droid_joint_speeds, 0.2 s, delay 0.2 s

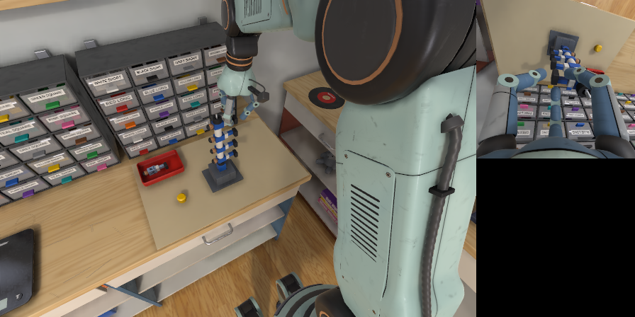R joints 8 13 92 7 65 -83, 475 -41 271, 2 9 -100, 30 95 9, 33, tips 0 -25 146, 21 12 147, -21 12 146. Torso joints 232. Base. Head -28 52. Camera 42 175 693, 55 -29 -78, -47 -88 0

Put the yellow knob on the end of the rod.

[0.02, -0.07, -0.26, -0.01, 0.34, -0.15, 0.70, 0.000, 0.000, 0.000, 0.000, 0.000, 0.000, 0.000, 0.000, 0.000, 0.000, 0.000, 0.000, 0.00, 0.00, 0.00]
